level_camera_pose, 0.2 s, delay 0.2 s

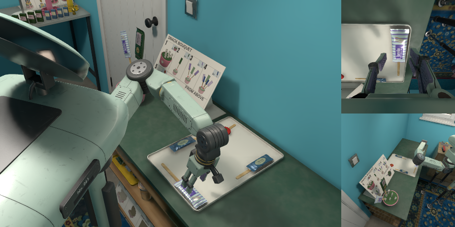R 87 835 707, -13 97 19, -81 0 -58, 58. Base. Camera 923, 0 61 79, 100 0 0
R522709427487597519419500442058 B500500500

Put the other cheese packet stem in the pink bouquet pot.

R522709427487597518419500442058
